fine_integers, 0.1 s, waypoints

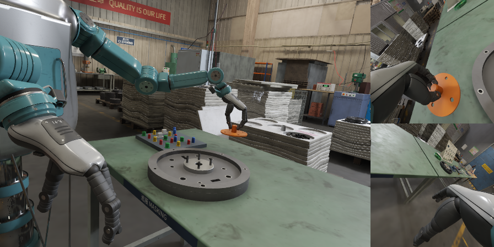R 473 -206 138, 0 0 -100, 100 0 0, 96, tips 15 -12 123, 21 106 124, 4 106 125. L 581 541 140, 0 0 -100, -99 -17 0, 14, tips 15 -32 124, 24 -62 125, 6 -60 125. Base. Camera 693 -434 342, -31 93 -21, 94 34 9
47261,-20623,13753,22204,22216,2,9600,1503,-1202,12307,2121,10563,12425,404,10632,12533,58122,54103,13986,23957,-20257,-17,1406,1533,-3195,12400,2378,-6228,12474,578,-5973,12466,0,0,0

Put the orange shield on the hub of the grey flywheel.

47327,-20632,13804,22209,22221,-4,9600,1500,-1198,12309,2123,10560,12426,403,10630,12534,58204,54113,13909,23995,-20282,-42,44,1564,-4217,12104,2309,-5821,12381,565,-5438,12232,-64,23,-3
